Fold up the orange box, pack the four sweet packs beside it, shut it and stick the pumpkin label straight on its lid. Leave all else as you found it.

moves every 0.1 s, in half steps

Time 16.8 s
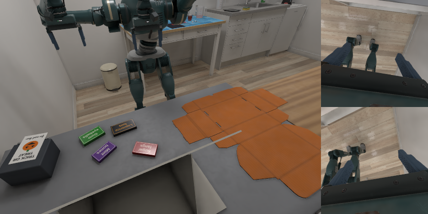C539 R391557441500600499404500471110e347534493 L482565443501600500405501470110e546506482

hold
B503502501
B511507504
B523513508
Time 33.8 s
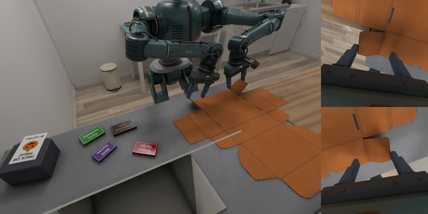C539 R535610400478597491411477460072e474547393 L594611429521597510412524460072e639547472

R454504475526498447500 L547506522474498553500
R458504478526498447484 L544504521474498553484
R468514483524500448500 L534512516476500552500
R481522490523500451500 L521520509477500549500e526520609
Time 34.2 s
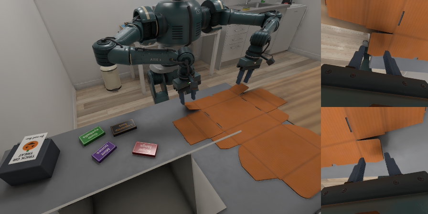C539 R526612395517598508411519458047e443553400 L602613433483598493411482458046e653553500

R488526495524500452500 L512526505478500547500e514516588
R494524497521502456493 L508526502479500544493
R506514503519502460500 L495514496479500541500
R521500509518500463489 L481502490482498537490
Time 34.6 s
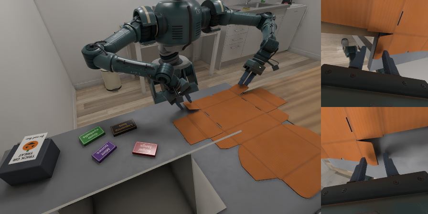C539 R525616395547586522422552464040e430558408 L603618433453585479423448464039e655556515

R528496514517500465500 L470496487483500535500
R529496516516500466486 L468496488484500534486
R531496519514500467500e495516507 L470496487485500531500
R528498517514502472489 L471498489486500528488
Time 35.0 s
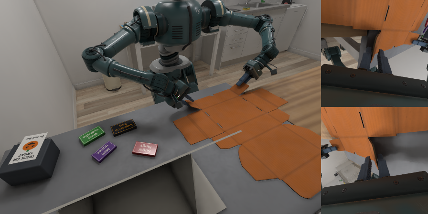C539 R531615398566568531438573471017e428563410 L597617431434568469438427470017e654561518

R517500509509502483500 L483502494492500518500
R504504503503500494492 L497504499497500506492
R497506499 L504504503
R495508498 L504506503
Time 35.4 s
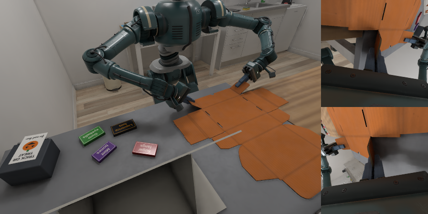C539 R533616399572562533444579474002e428564411 L595617430429562466445421473002e654563519

L504506503
hold
hold
hold
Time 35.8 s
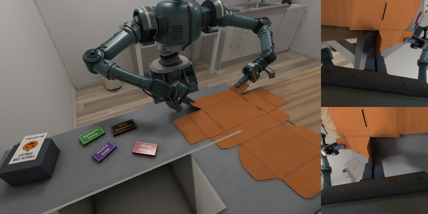C539 R533616399572561533444579475002e428565411 L595618430428561466445421473002e654563519

R499492489513520507500 L510492494512480505500
R502484478526540511500 L516484487524458514500
R502484471535554513500 L521482479531446519500
R500488470536558515500 L522488481534444520500
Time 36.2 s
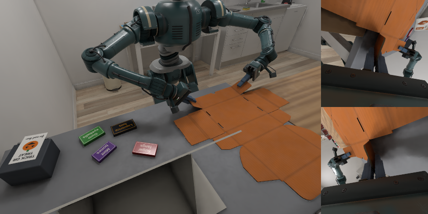C539 R534614396576560527437578504005e427564411 L597615427431560460463422449005e654562520

R498492471539558517500 L523492483537444521500
R498496471542556518500 L524496485538444520500e504478507
R495500475541554521500 L523500487540444519500e504476503
R495504478539552522500 L517502490544448517500
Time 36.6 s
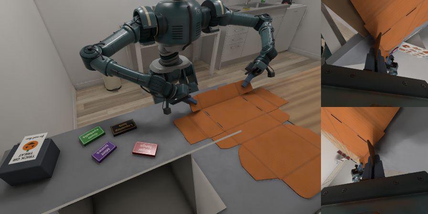C539 R535612392577561518439564547003e426561411 L600614424437561452497436423003e654559521

R495504482539552524500 L515504494544448517500
R496506484539550529500 L513504495544450514500
R495504487541544532500 L513504495548456512500
R496504489543538533500e526474477 L510504494552464512500
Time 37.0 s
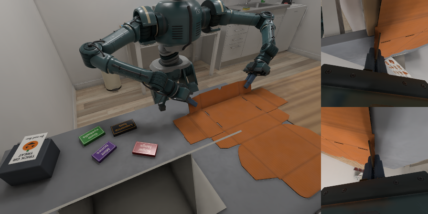C539 R534613389571569514451535579003e427558410 L602614423444569455530466411003e655556518

R498504488544534535500 L510504494555468513500
R498504488546528538500 L510504492555472513500
R499506487548518542500 L511504491559482511500e494486435
R500506484549506544500 L512506489562492509500e487488414
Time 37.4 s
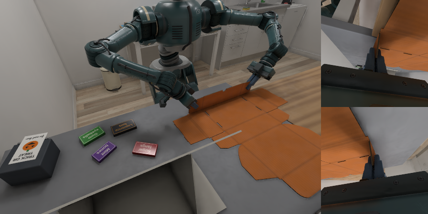C539 R535613387557577529461494592002e436554404 L603614421441577476546507411002e654554508

R501506481549500544500 L511504487562498509500e480492406
R500506484549500544500 L512504489563502511500e472496404
R501506486550498541500 L512506489562504513500
R501508486550494541500 L512508489561506514500
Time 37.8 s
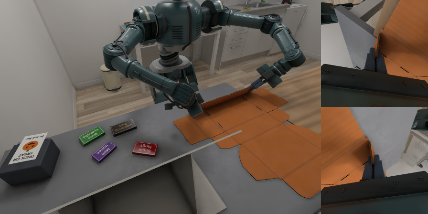C539 R536614384537573558468452582002e455555396 L605615418432573510542549423002e649554488

R499512487548492537500 L510510492556506515500
R499510489543494533500 L508510493551506513500
R499508494535494526500 L507508496542506509500
R498506497524496519500 L504506500528506505500
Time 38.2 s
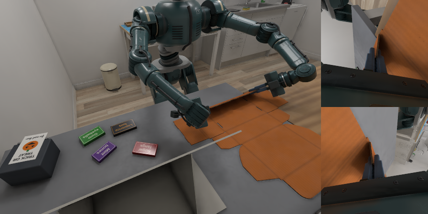C539 R537615382522559578477426563002e478561395 L606617416426559533534575443002e637561471

R496506497515496515500 L503504501518506504500
R497506499513496511500 L503504501515506503500
R497508499513494511500 L504506503515506503500
R497510502512496509500 L498514508519506505500e454510459
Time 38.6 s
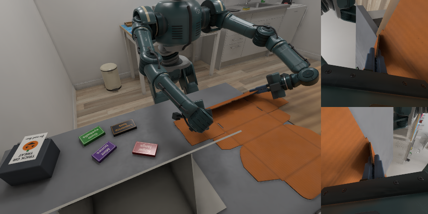C539 R537615381520555581480421558002e488564397 L607617416425554537532580449002e631563465

R496510505510496510500e546508513 L499514510520506507500e442506450
R494508506505496504500e517494502 L502508503513506502500e459492463
R494504506495496498500 L502504503497504495500
R492502511487496493500 L499504510487504493500
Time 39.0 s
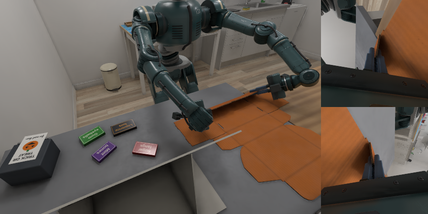C539 R537615381520558579480424561002e487561396 L607617416426556537533579448003e628558461

R491500512482496492500 L495500512482504492500e550464541
R491498509478496489500 L497498511480504493500e544478542
R493496508468496483500 L497496511470502487500e555476563
R493494508455498477500 L497494511457500480500e565470585
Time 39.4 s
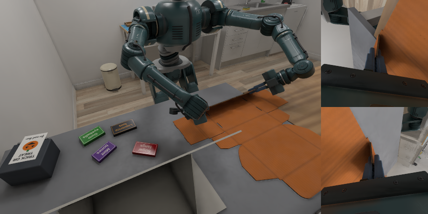C539 R536615383525570567473439574002e472555394 L606616417432568526538564433002e638551471

R491494512445498471500 L496492514446502477500e564466595
R492496514441496471500 L496494514443504475500
R491496512442492473500e409466521 L496494514444506474500
R492496511444486476500e426472523 L496496514449512474500
